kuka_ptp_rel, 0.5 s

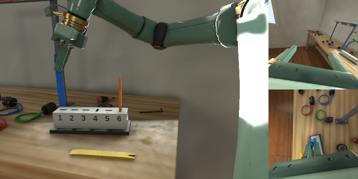R joints 91 42 -64 98 -147 111 2, 601 -214 197, 41 9 -91, 20 -98 0, 5. L joints -11 46 65 125 -97 77 -48, 403 456 301, 89 -42 -16, -43 -90 -2, 110. Torso joints 277. Camera 252 254 266, 24 -94 -25, -97 -25 0

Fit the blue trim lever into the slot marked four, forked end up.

R: PTP_REL {A1 0.53, A2 0.11, A3 -0.56, A4 1.53, A5 -1.87, A6 2.08, A7 4.11}
R: GRIP(0.0)
